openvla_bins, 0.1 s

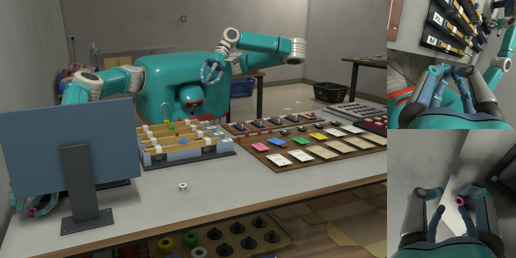R -386 181 738, -42 89 -17, 90 43 3, 43, tips 0 -28 123, 28 0 123, 0 28 123, -28 0 123. L 48 -182 1234, -46 86 -24, 15 -20 -97, 1, tips 0 7 123, 7 0 122, 0 -7 123, -8 0 123. Base. Camera 1241, -4 -94 -33

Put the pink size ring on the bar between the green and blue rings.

128 128 128 128 128 128 68 128 129 128 126 128 128 128 126 128 129 128 128 128 128 128 128 128 128 0 128 128 128 128 128 128 128 128 128 128 128 128 128 128 128
